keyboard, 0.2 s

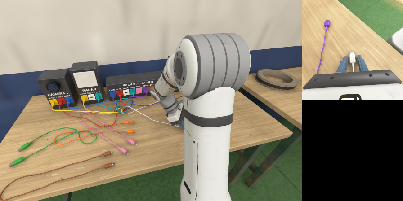R 172 514 456, 59 78 -21, -33 0 -94, 31. Base. Head -12 38. Camera 530, 0 61 79, 100 0 0

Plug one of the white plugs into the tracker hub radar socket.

> x31
